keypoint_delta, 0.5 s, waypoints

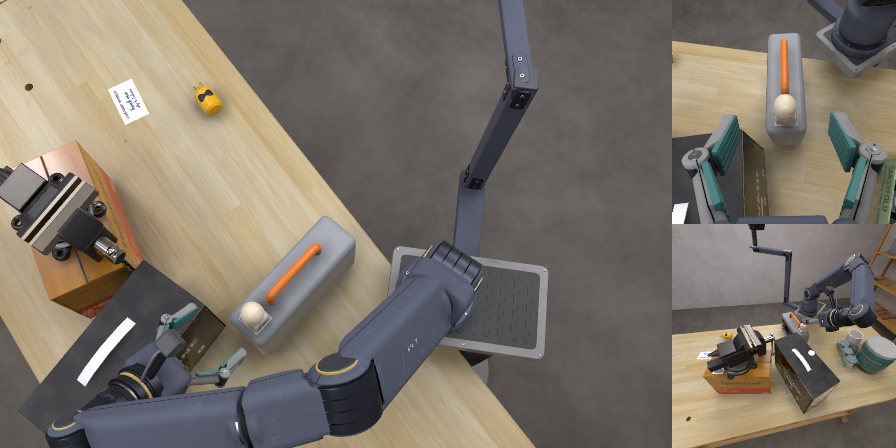R -172 893 133, 51 61 60, 75 1 -66, 80. Camera 1164, -1 95 31, 100 1 0

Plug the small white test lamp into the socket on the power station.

done
